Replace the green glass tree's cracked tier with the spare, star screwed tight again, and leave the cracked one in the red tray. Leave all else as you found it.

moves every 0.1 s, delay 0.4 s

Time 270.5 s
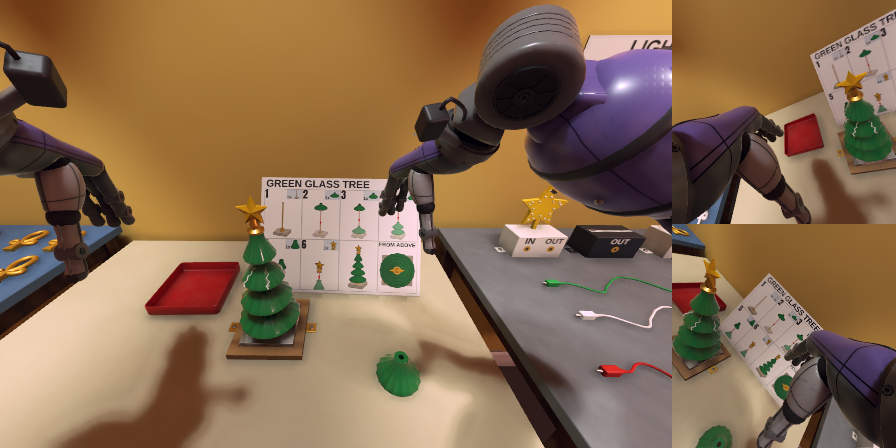C529 R529549335500600500467500595096t515488623i521606624m504606625r487607622e603536297 L436542313500600500533500406096t515512623i521394624m504394625r487393622e393523242 E481529

hold
B499502496
B495508484
B490517468
B486525453
B484531442
B482534436
B482534436
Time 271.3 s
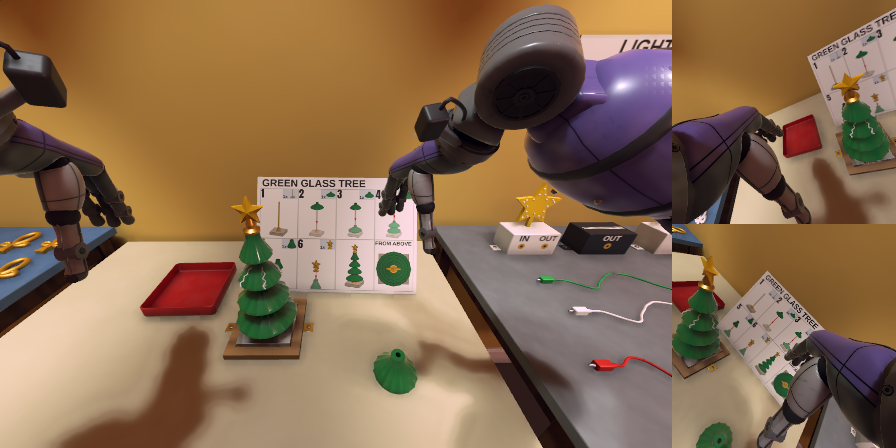C529 R529549335500600500467500595096t515488623i521606624m504606625r487607622e601536299 L435542313500600500533500406096t515512623i521394624m504394625r487393622e393523241 E481529

B483531440
B486527448
B489520461
B493513476
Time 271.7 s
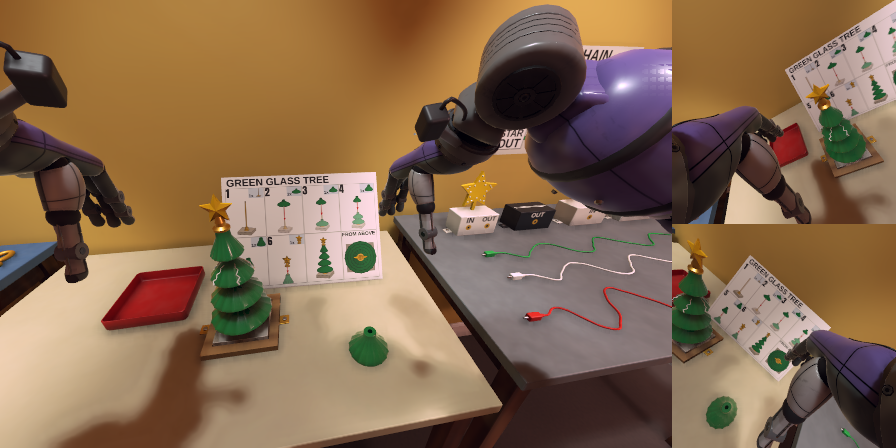C529 R529549335500600500467500595096t515488623i521606624m504606625r487607622e603536297 L436542313500600500533500406096t515512623i521394624m504394625r487393622e393523242 E481529

hold
hold
hold
hold
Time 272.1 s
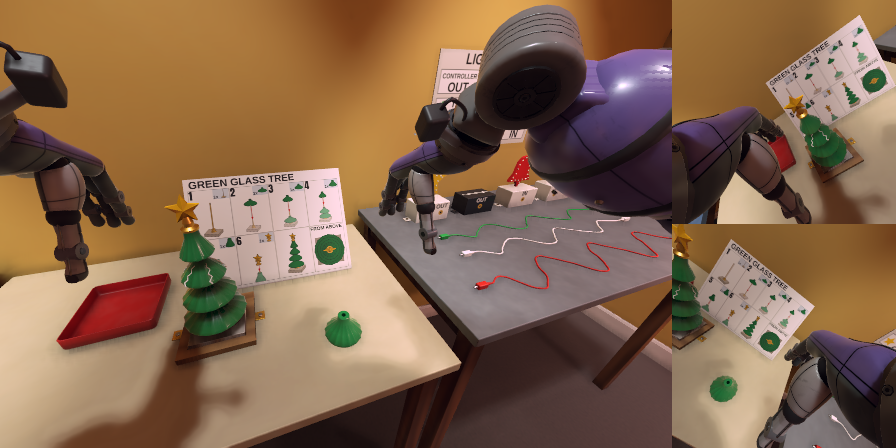C529 R529549335500600500467500595096t515488623i521606624m504606625r487607622e603536297 L436542313500600500533500406096t515512623i521394624m504394625r487393622e393523243 E481529

hold
hold
hold
hold
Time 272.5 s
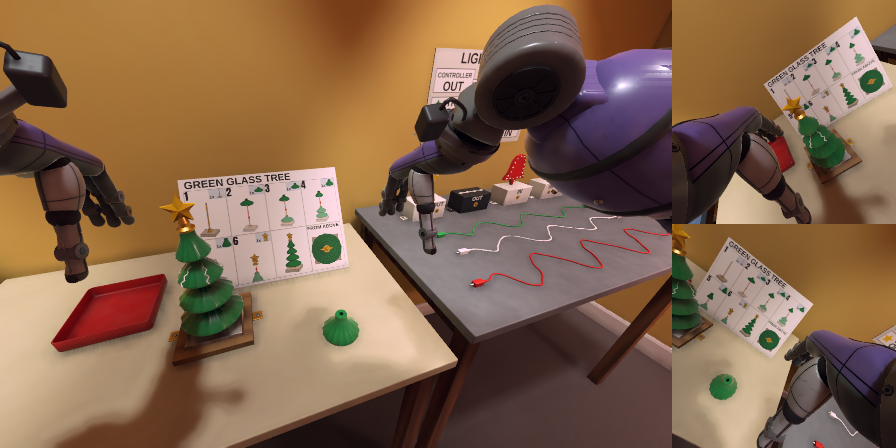C529 R529549335500600500467500595096t515488623i521606624m504606625r487607622e603536297 L436542313500600500533500406096t515512623i521394624m504394625r487393622e393523242 E481529

Li499500500m500504500
Li498500500m500524497r500516501
Li496500500m501550480r500544493
Li495500500m502554456r502561465
Lm502532457r503546448
Lm501511475
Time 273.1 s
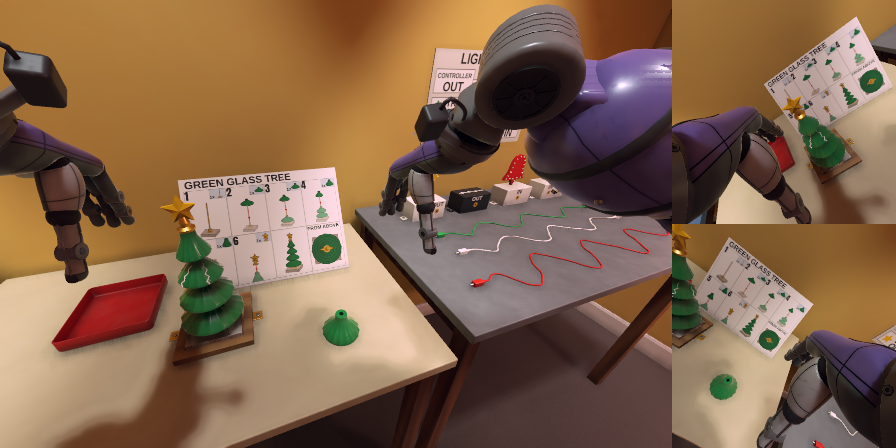C529 R529549335500600500467500595096t515488623i521606624m504606625r487607622e603536297 L436542313500600500533500406096t515512623i520394624m504397625r488394622e393523242 E481529

Lr501503481
Lm500501495r500501494
Lr500499496
Ri499500500m500496500 Lr500499497
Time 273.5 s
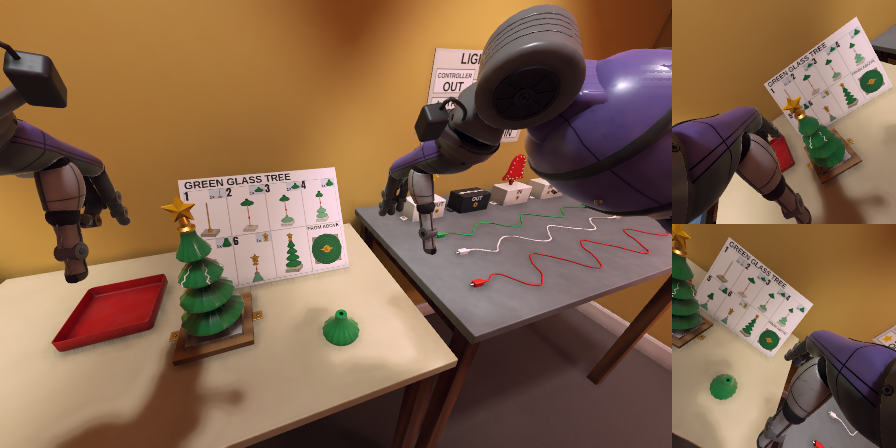C529 R529549335500600500467500595096t515488623i521606624m504606625r487607622e603536297 L436542313500600500533500406071t515512623i515396624m506455579r490460574e393523242 E481529

Ri497500500m500476497r500484501
Ri496500500m501450480r500456492
Ri495500500m502446456r502439465
Rm502468457r503454448
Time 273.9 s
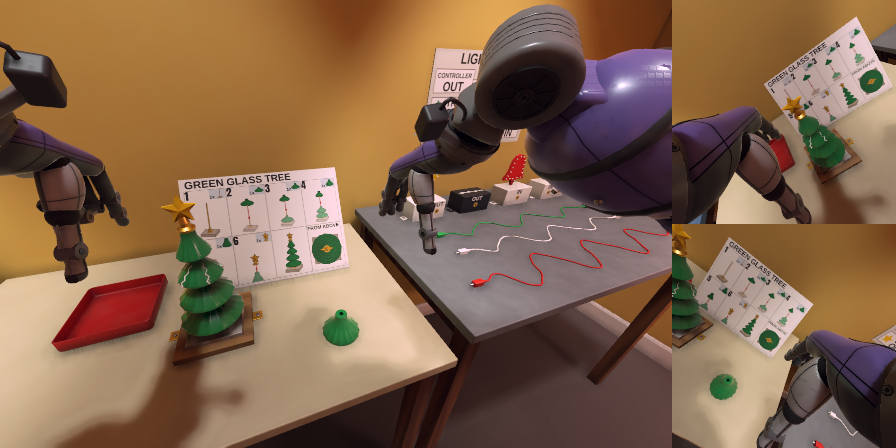C529 R529549335500600500467500595096t515488623i521606624m504605625r487607622e603536297 L436542313500600500533500406071t515512623i515396624m506456574r490460567e393523242 E481529

Rm501489475
hold
Rm500499495r500499494
Rr500501496
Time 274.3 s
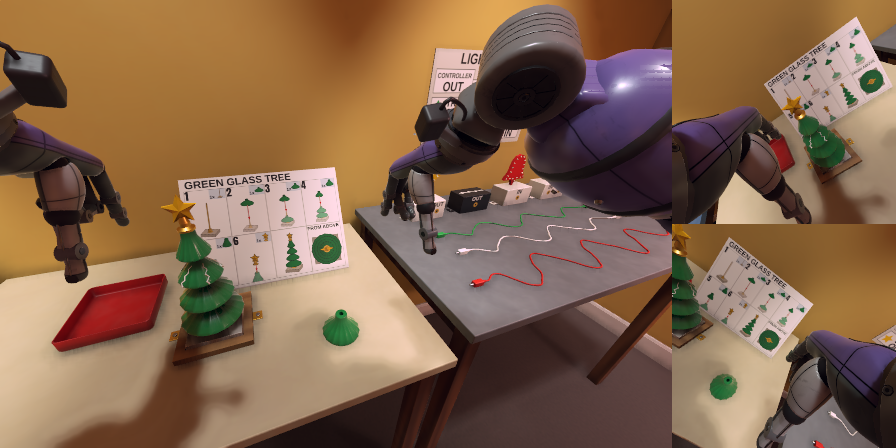C529 R529549335500600500467500595074t515488623i516605624m505548592r489548599e603536297 L436542313500600500533500406071t515512623i515396624m506456574r490460566e393523242 E481529

hold
Rr500501498
hold
hold
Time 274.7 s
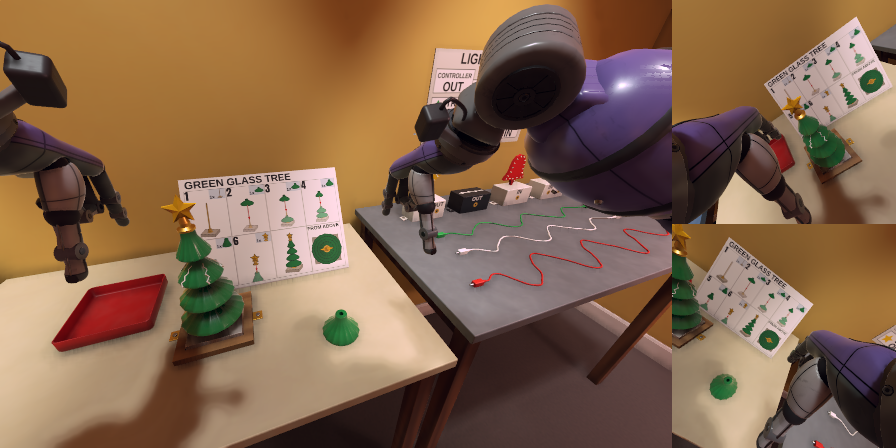C529 R529549335500600500467500595072t515488623i515605624m506544575r490539568e603536297 L436542313500600500533500406071t515512623i515396624m506456574r490460566e393523242 E481529

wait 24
R491501503499501504500t500503501i500492502 L502494511t500497501i500503501
R482502507498503507500t500508502i500486502 L504487523t500492501i500508501
R473504511498505511500t500511501i500484501 L506484538t500489501i500512501
R467504513498505514500t500512500i500489500 L507486547t500488500
R463505514497506515500t500510500i500490500 L509493550t500489500i500505498
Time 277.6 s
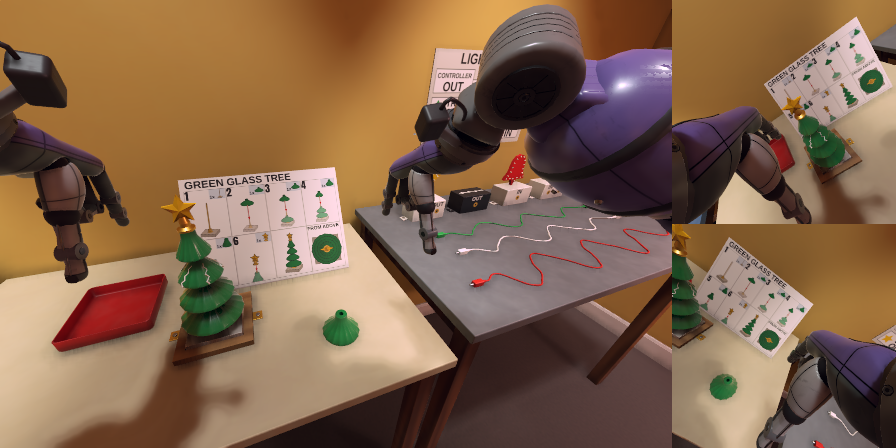C529 R529549335500600500467500595072t515488623i515605624m506544574r490540566e602536297 L436542314500600500533500406071t515512623i515396624m506456574r490460566e394523243 E481529

R462505514497506516500t500511500i500488500 L509499549t500495500i500500499
R461505514497506516500t500512500i500489500 L506503539t500496500i500503500e523495522
R461504515498506516500t500511500i500495500 L504504528t500494500i500505500
R461505514498506516500t500510500i500496500 L502502514t500498500i500502500
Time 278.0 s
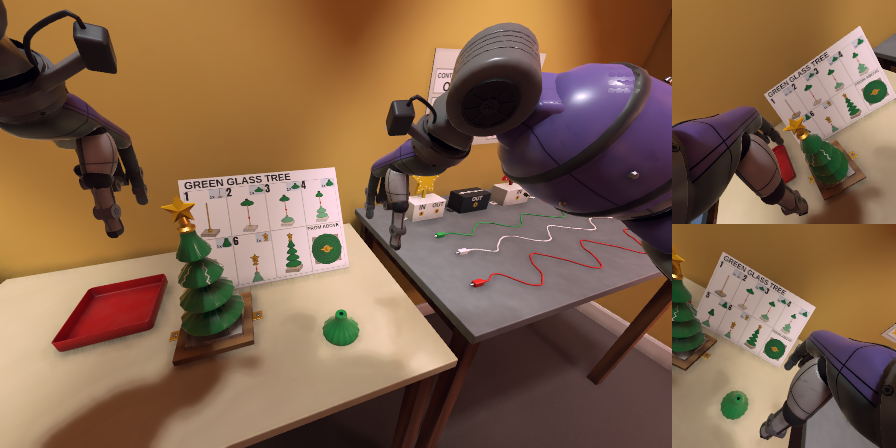C529 R517550339483599497474498596049t515501624i515587625m506544574r490540566e596539302 L438536330500600499533499406051t515499624i515410626m506456574r490460566e403519256 E481529

R462505513497506516500t500501500i500495500 L501501505t500495500i500504500
R465505513497506515500t501512498i502482497m500500498r500500498 Lt500502500i500499500
R468505512498506514500t500502500i500499500m500500501r500500501
R474504509499505511500t500508499i500496499m500500501r499500500 Li500499500
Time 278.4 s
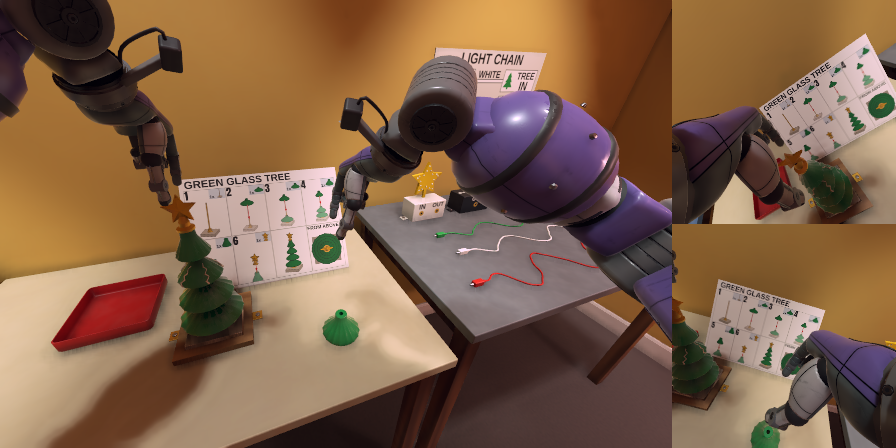C529 R497552346459591495484498599029t515516625i515576626m506544574r490540566e587544307 L441537344500600499533499405041t515491624i515414625m506456574r490460566e411518263 E481529

R481503506499503508500t499498501i499508501r500500501
R490501504499502505500
R497501501500501502500
Rt500499500
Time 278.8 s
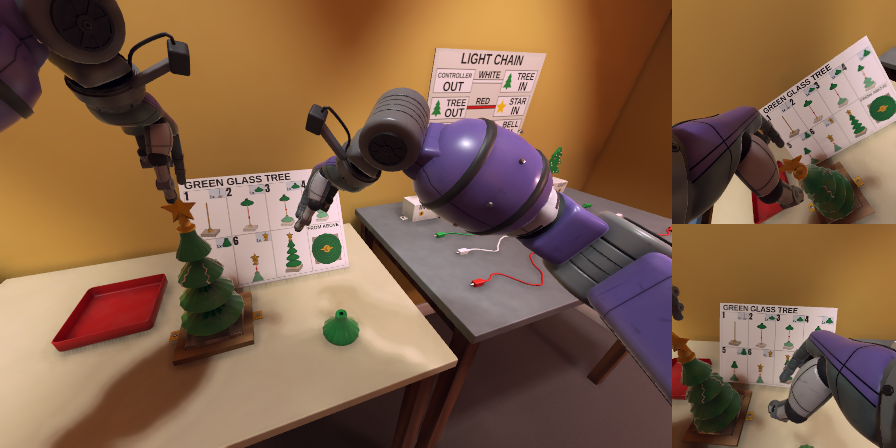C529 R484554350442581495492500600019t516522624i516568625m506544574r490540566e579549310 L441537345500600500533500406043t515493624i515413625m506456574r490460566e411518263 E481529

hold
E502500
E519502
E548505
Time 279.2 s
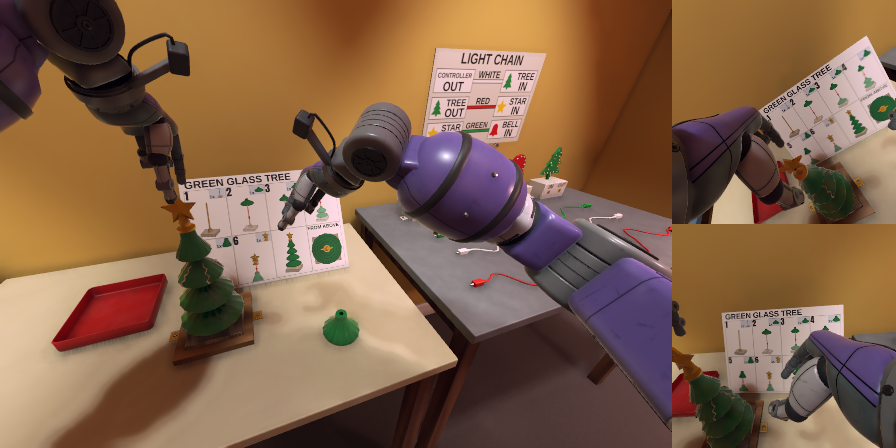C529 R481554351439579496493500600022t515521625i515572625m506544574r490540566e578550310 L441537345500600500533500406043t515493624i515414625m506456574r490460566e411518263 E481529

E579508
E596509
E589509
E562506
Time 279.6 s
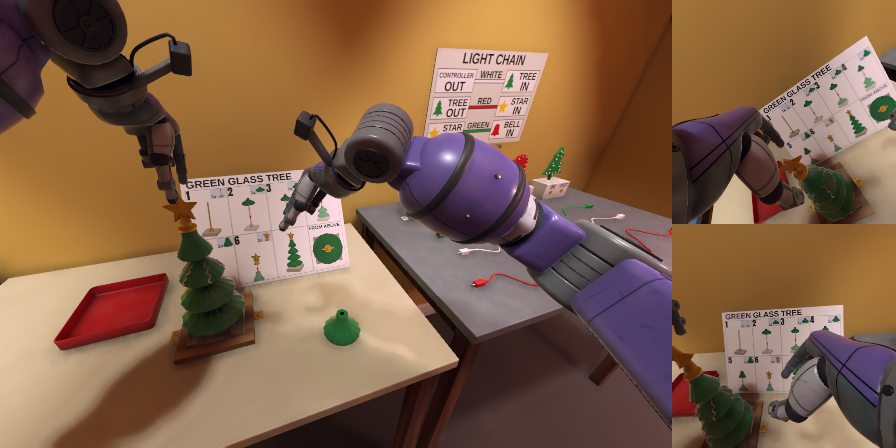C530 R485554352439579498497500600022t515521625i515572625m506544574r490540566e580550308 L444537347500600500530500405043t515493624i515414625m506456574r490460566e412518266 E483529

hold
hold
hold
hold
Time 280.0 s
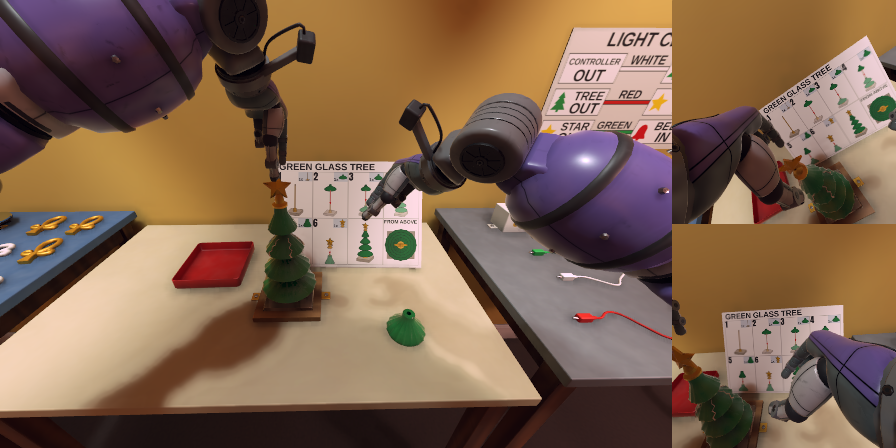C532 R530553351442579520532500595022t515521625i515572625m506544574r490540566e603550276 L490536360500600500494500400043t515493624i515414625m506456574r490460566e431517296 E504531

hold
hold
L498507501
L497514502
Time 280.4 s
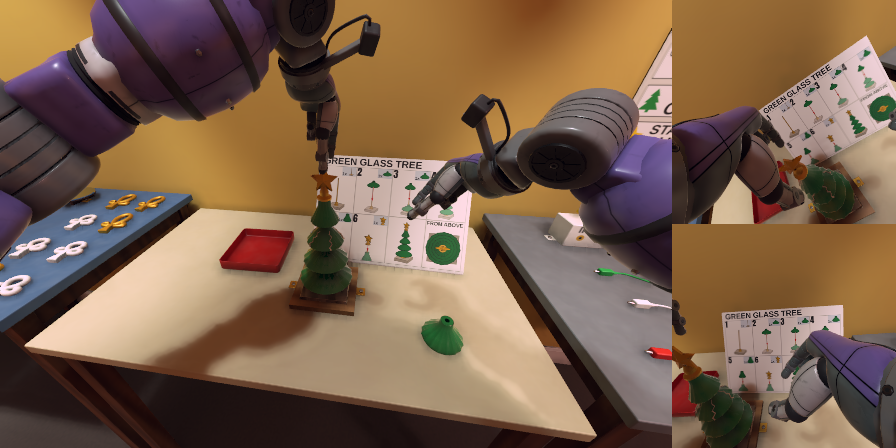C532 R539553348443579524539500592022t515521625i515572625m506544574r490540566e606549268 L499536361500600500487500401043t515493624i515414625m506456574r490460566e436517301 E508532

L494519503
L492519502
L488517500
L485512497
L485506491
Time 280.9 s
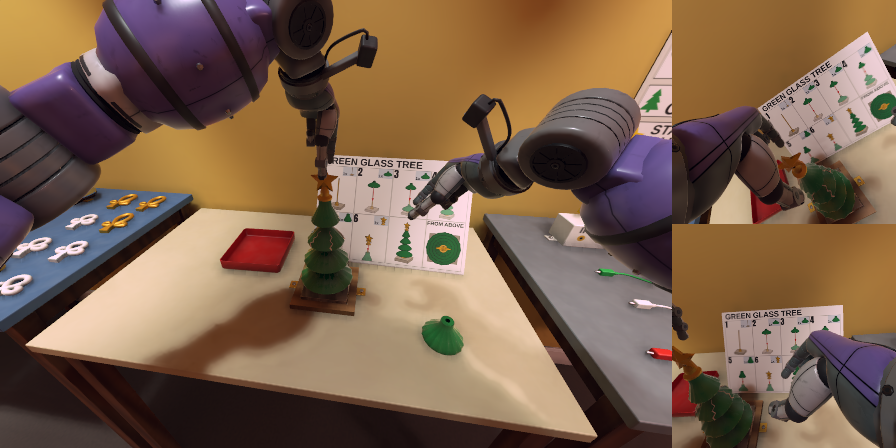C532 R539553348443579524539500592022t515521625i515572625m506544574r490540566e606549268 L498540361500600500487500401043t515493624i515414625m506456574r490460566e434520301 E508532

L487502484
L494500480
L502499479
L512499482i500504500
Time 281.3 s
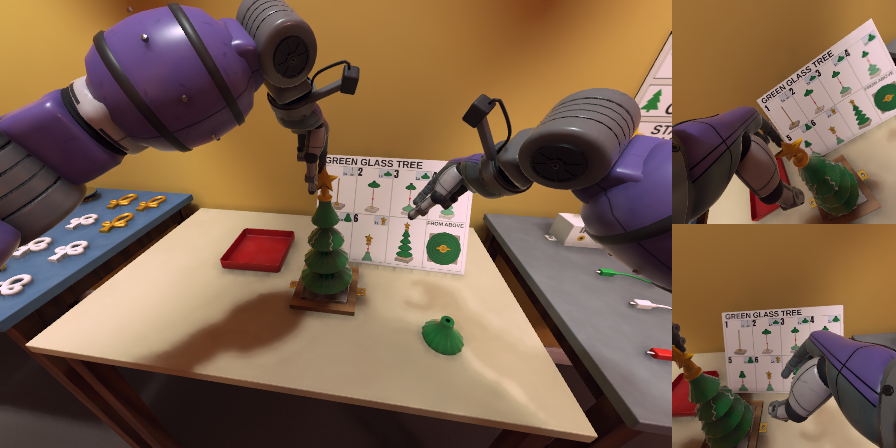C532 R539553348443579524539500592022t515521625i515572625m506544574r490540566e606549268 L492545359500600500487500401044t515493624i515412625m506456574r490460566e428524300 E508532

L519499488i500504500e510495503
L522500498i501504500e516494505
L521500507e519496506
L515501516e519498506
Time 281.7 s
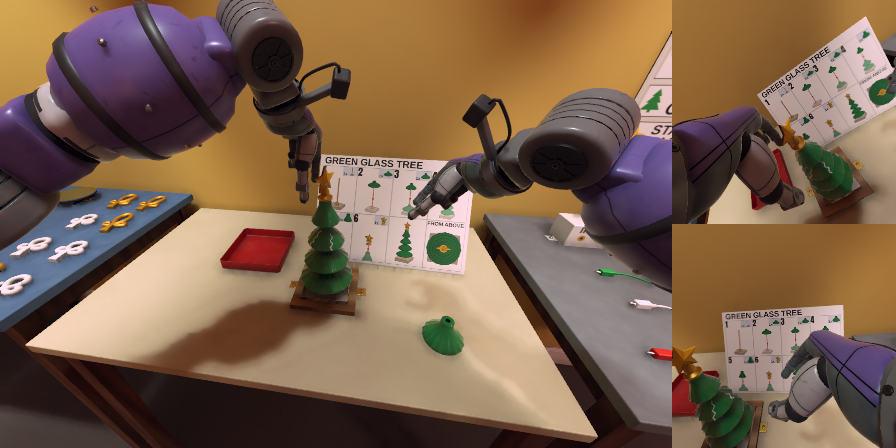C532 R539553348443579524539500592022t515521625i515572625m506544574r490540566e607549268 L493545352500600500487500401044t515493624i514412625m506456574r490460566e425524299 E508532

R500500501 L507500520500501500500i501498500e513500504
L497500521e506501502
L489500518i500495500e497501499
L482500511i500494500
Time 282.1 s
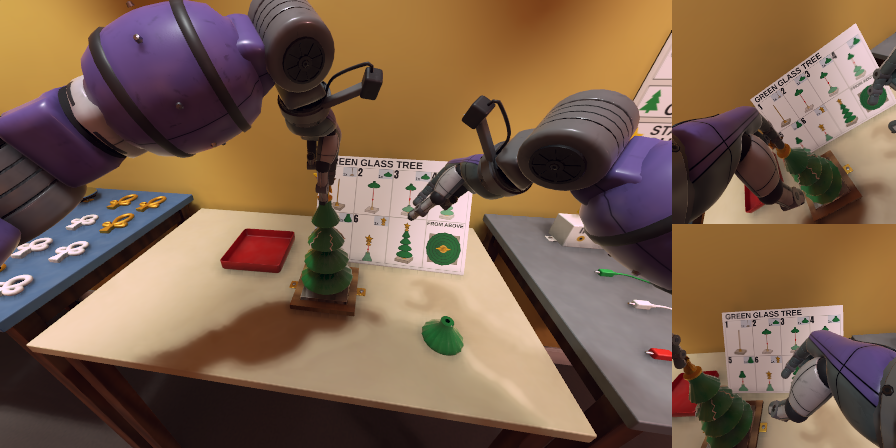C532 R538553349443579524539500592022t515521625i515572625m506544574r490540566e606549268 L501545355500600500487500401041t515494624i515418625m506456574r490460566e432522301 E508532

R500500500 L478500503i499494500
L479501494
L483500486i498499500
L492499480
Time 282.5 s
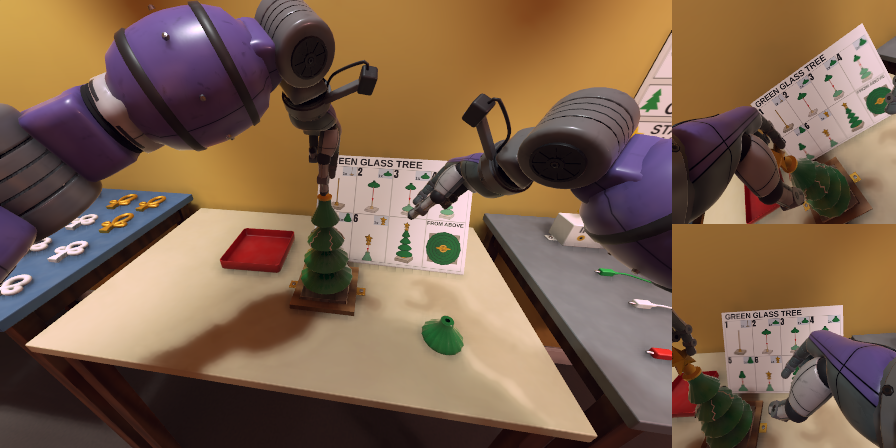C532 R538553349443579524539500592022t515521625i515572625m506544574r490540566e606549268 L498545361500600500486500401043t515493624i516415625m506456574r490460566e432522301 E508532

L501499479i499504501
L511500482i500505501
L518500487i500507501
L522500496i501506500
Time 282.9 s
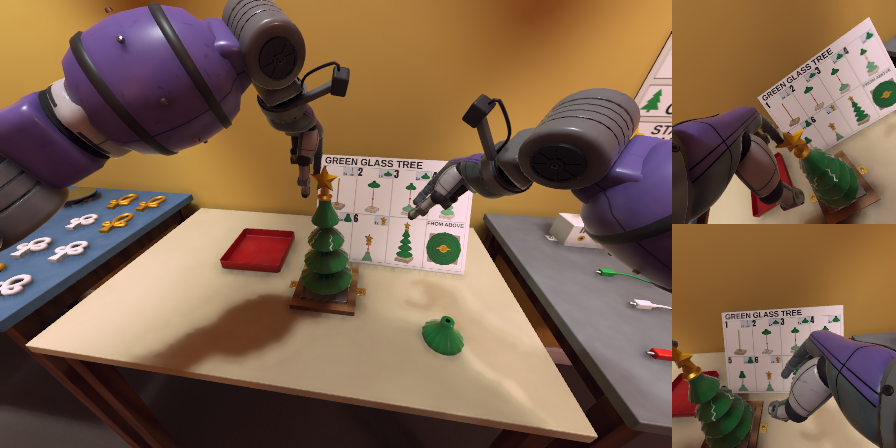C532 R539553349443579524539500592022t515521625i515572625m506544574r490540566e606549268 L491545355500600500486500401046t515493624i514408625m506456574r490460566e425524299 E508532

L521500505500501500500i502505500
L515500515500503500500
L507500520500504500500i502499500e511498503
L497500522500504500500i501497500e504499501
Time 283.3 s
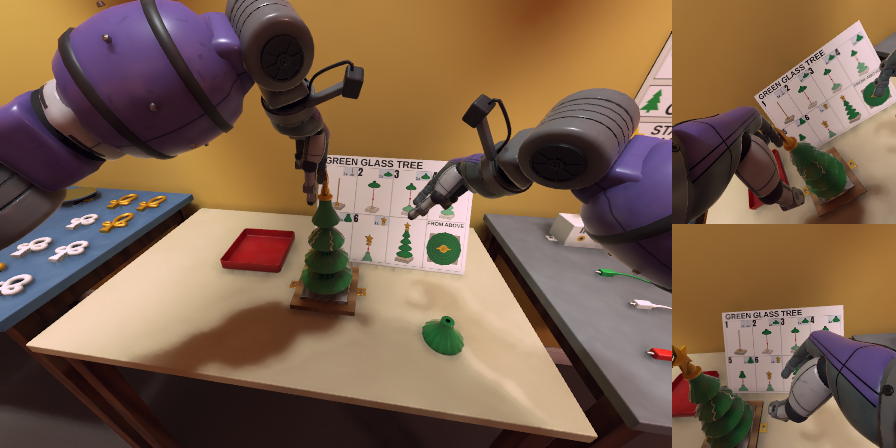C532 R539553349443579524539500592022t515521625i515572625m506544574r490540566e606549268 L497545351500600500486500401043t515493624i513415626m506456574r490460566e428523300 E508532

L488500519500504500500i501494500e496502499
L481500513500505500500e488504497
L477500505500504500500i499494499e482502494
L476500496500504500500i498495499
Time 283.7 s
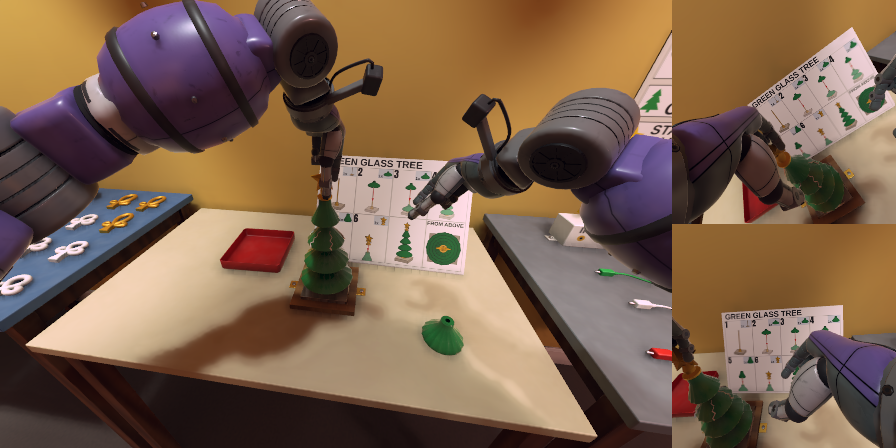C532 R539553349443579524539500592022t515521625i515572625m506544574r490540566e606549268 L500545359500600500481500402041t515493624i516419626m506456574r490460566e433522302 E508532

L481500487500504500500
L489500481500504500500i498501500
L498500479500504500500i499504501
L508499482500504500500i499506501
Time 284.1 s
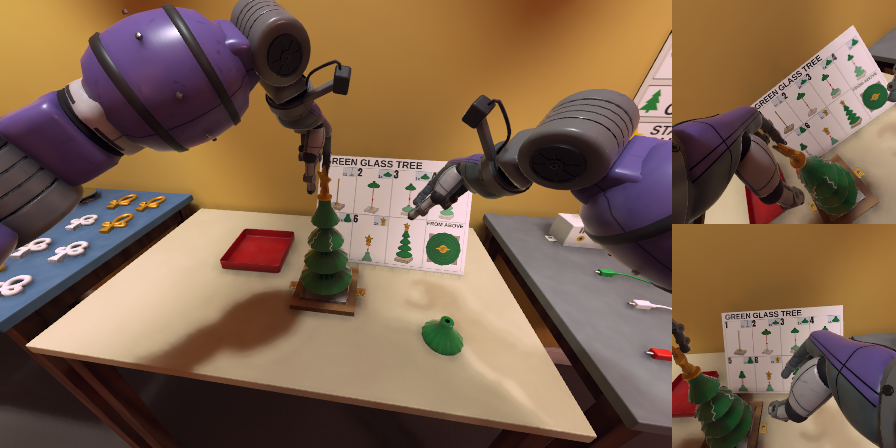C532 R539553349443579524539500592022t515521625i515572625m506544574r490540566e606549268 L492545360500600500475500403046t515493624i516409625m506456574r490460566e427523300 E508532

L516499486500505500500i500507501
L520500495499505500500i501506501
L520501504499505500500i502504500
L516501514500504500500
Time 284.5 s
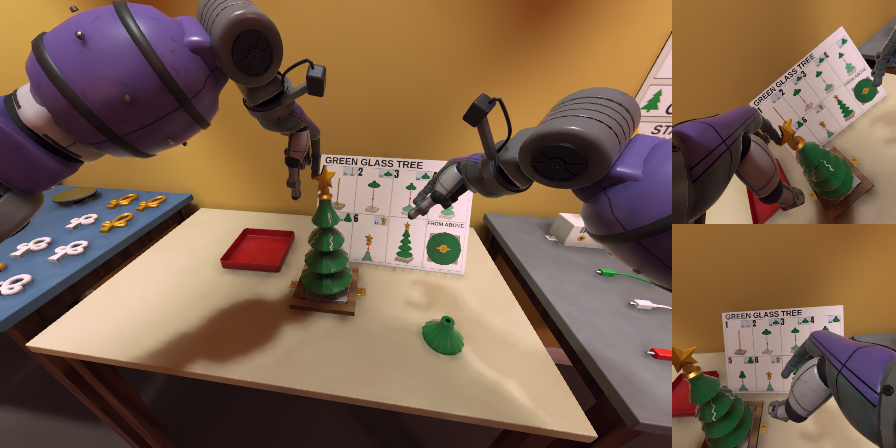C532 R539553349443579524539500592022t515521625i515572625m506544574r490540566e606549268 L492544353500600501469500405045t515494624i513411625m506456574r490460566e421525297 E508532

L509500520500504500500i502499500
L499500522500505500500i502496500
L490500520500505500500i501494500
L481500515501504499500i500494500
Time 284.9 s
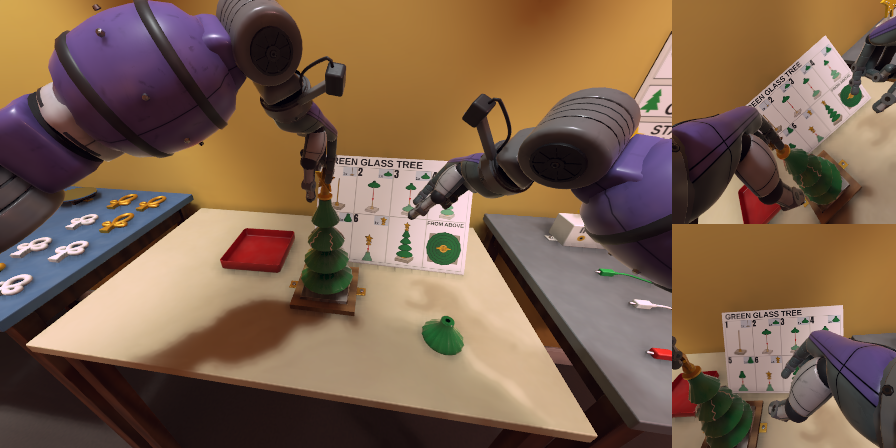C532 R539553349443579524539500592022t515521625i515572625m506544574r490540566e606549268 L499544355500600500463500407041t515494624i515419625m506456574r490460566e427524300 E508532

L477500508501503500500i499494500
L480500500500503500500i498497500e483500493
L485500496500503500500
L492499496
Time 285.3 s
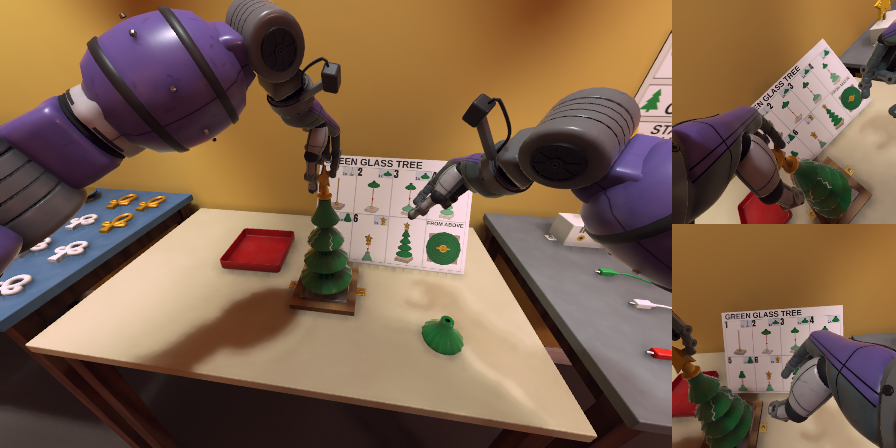C532 R539553349443579524539500592022t515521625i515572625m506544574r490540566e606549268 L494544362500600500457500410044t515493624i517413625m506456574r490460566e428525300 E508532

L497500498i499503500
Li499504500
Li500505500
Li500505500
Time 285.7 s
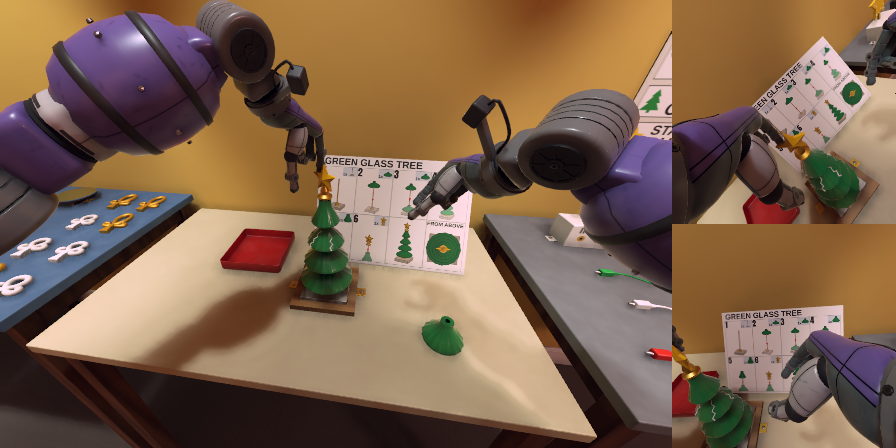C532 R539553349443579524539500592022t515521625i515572625m506544574r490540566e606549268 L489545361500600500454500411046t515493624i515409625m506456574r490460566e423526298 E508531

Li500505500
Li500505500
hold
hold
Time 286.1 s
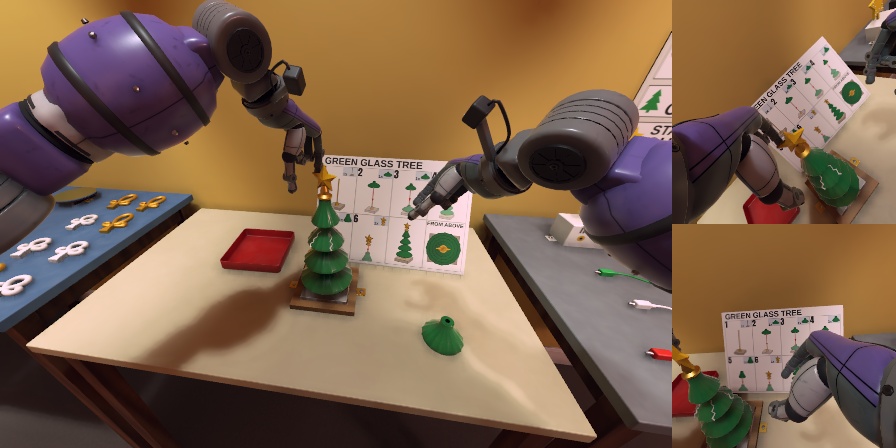C532 R539553349443579524539500592022t515521625i515572625m506544574r490540566e606549268 L489545361500600500454500411045t515494624i514412625m506456574r490460566e422526298 E508532

hold
Li501503501
L501500500500499499500t500496500i501502500
L503501502499498496500t500491500i501501500
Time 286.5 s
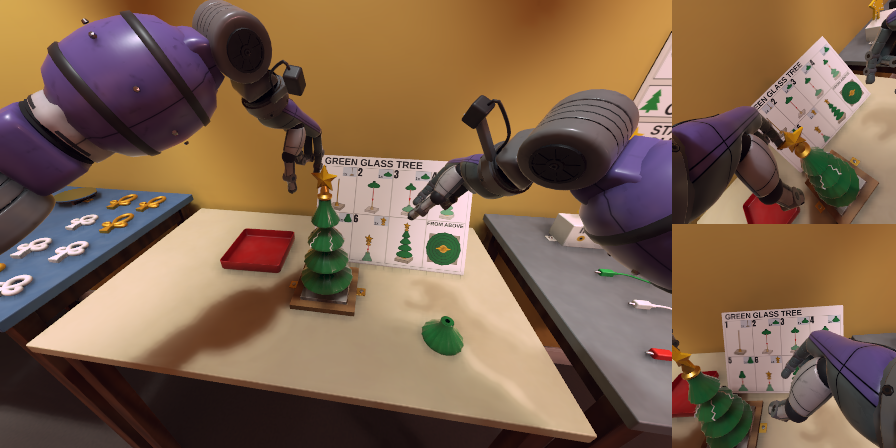C532 R539553349443579524539500592022t515521625i515572625m506544574r490540566e606549268 L489545361500600500454500411044t515494624i514413625m506456574r490460566e422526298 E508532

L506502504498496492500t499489500i500499500
L509503506497494488500t499489500i500499500
L510505508497492486500t500491500
L510505508497492486500t500492500
L509505507497492487500t500499500i500502500
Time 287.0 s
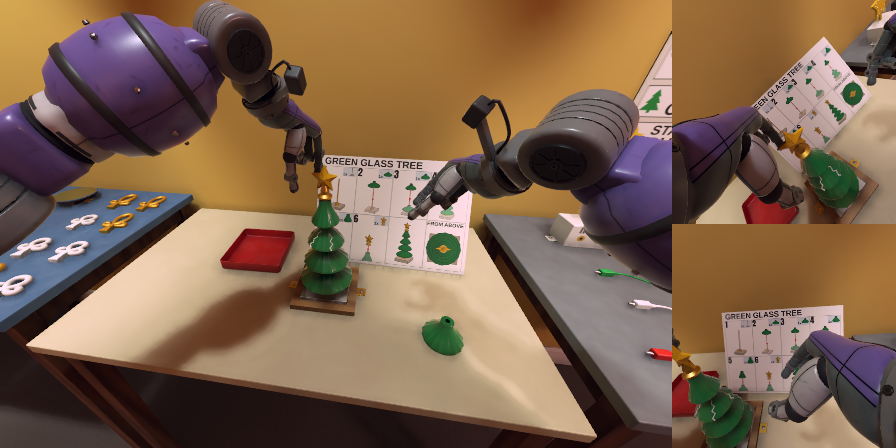C532 R539553349443579524539500592022t515521625i515572625m506544574r490540566e606549268 L490545362504600499456501410037t515488624i515414625m506456574r490460566e423527299 E508532

L508504506498494490500t500499499i500508500r500500499
L505503504499496493500t500499500i500504500r500501500
Lt500498500i500507500r500500501
Li500510500r500500501
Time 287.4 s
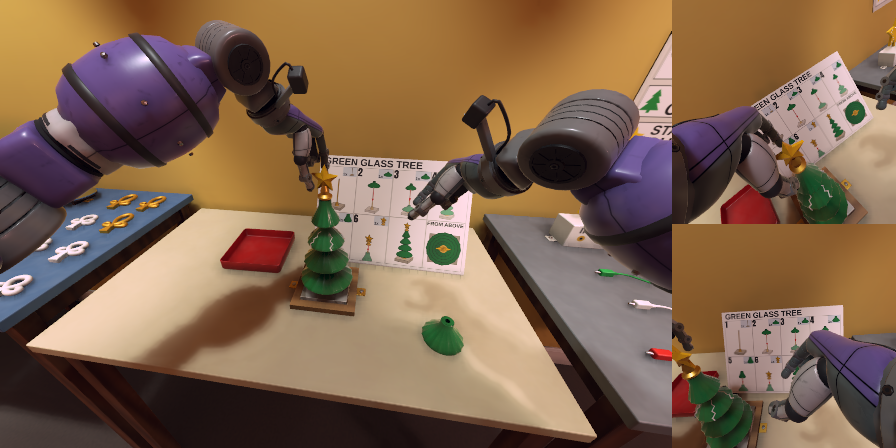C532 R539553349443579524539500592022t515521625i515572625m506544574r490540566e606549268 L495547365525597496468504405027t515476624i515414625m506456574r490460566e423531299 E508532

Lt500497500i500512500
Li500505500
Lt500497500i500505500
Lt500497500i500505500
